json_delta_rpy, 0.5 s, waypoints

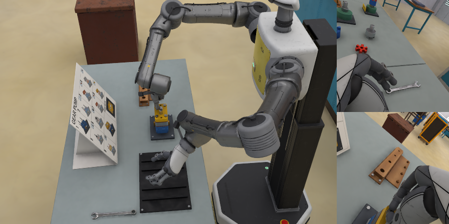R 567 -32 112, -1 0 -100, 9 -100 0, 0, tips 18 41 123, 19 61 125, 7 47 70, -11 46 61. L 596 383 157, 76 -27 -59, -18 -96 21, 68, tips 12 -9 134, 26 -93 135, 7 -93 135, -11 -44 71. Base. Camera 554 1336 1279, -2 -75 -66, -100 6 -3

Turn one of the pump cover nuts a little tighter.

{"right": {"position": {"x": 1.1, "y": 0.6, "z": -2.9}, "rotation": {"roll": 0.3, "pitch": -0.2, "yaw": -38.4}, "thumb": {"thumb_x": 3.0, "thumb_y": 26.9, "thumb_z": -13.5}, "index": {"index_x": 4.6, "index_y": -25.2, "index_z": -17.2}, "middle": {"middle_x": 0.0, "middle_y": 1.0, "middle_z": -2.0}, "ring": {"ring_x": -1.0, "ring_y": 0.7, "ring_z": -0.2}}, "left": {"position": {"x": 0.1, "y": -0.1, "z": -0.1}, "grip": 0.66, "thumb": {"thumb_x": -0.3, "thumb_y": 0.4, "thumb_z": 0.0}, "index": {"index_x": 0.0, "index_y": -0.1, "index_z": 0.0}, "middle": {"middle_x": 0.0, "middle_y": -0.7, "middle_z": 0.0}, "ring": {"ring_x": 0.0, "ring_y": 0.4, "ring_z": -0.6}}, "base": {"forward": 0.0, "left": 0.1, "turn_left": 0.0}}
